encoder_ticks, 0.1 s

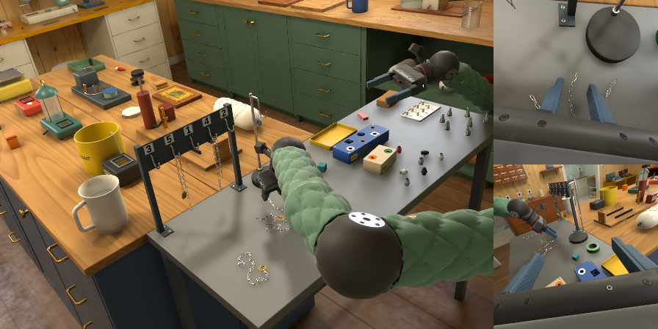R joints 61 37 -42 129 -117 51 19, 669 25 206, 46 87 -19, 89 -46 2, 110. L joints -25 114 23 120 -90 47 32, 724 440 42, 51 -13 -85, -24 -97 0, 38. Torso joints 453. Camera -88 1128 799, 68 -51 -52, -66 -74 -12
2741,2469,1574,3521,721,2630,2267,110,1758,3344,2307,3408,1023,2582,2413,38,453

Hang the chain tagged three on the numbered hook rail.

2741,2469,1574,3521,721,2630,2267,110,1759,3344,2307,3408,1023,2582,2413,38,453
